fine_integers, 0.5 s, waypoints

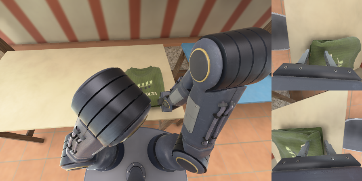R 342 -166 88, 39 3 -92, -92 -7 -40, 52. L 328 36 88, 39 3 -92, 92 6 39, 52. Base. Camera 40 0 732, 52 0 -86, 1 -100 0
34196,-16588,8789,-20619,19216,-3983,5170,32826,3623,8793,19374,20750,4310,5161,0,0,0

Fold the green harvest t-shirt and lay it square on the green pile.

35395,-18594,15808,-21924,20400,-1768,5171,33743,5835,15769,20528,22026,1915,5162,3,-4,0
